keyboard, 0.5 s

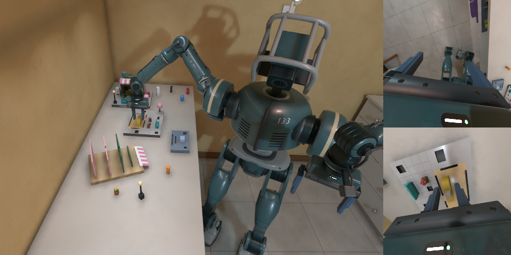R -239 776 1090, 0 100 1, -100 0 4, 36. L 378 514 395, 0 100 0, -88 0 47, 110. Base. Camera 1624, 5 60 80, 100 -7 0

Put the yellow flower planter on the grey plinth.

R> a2 r48 s101 e18
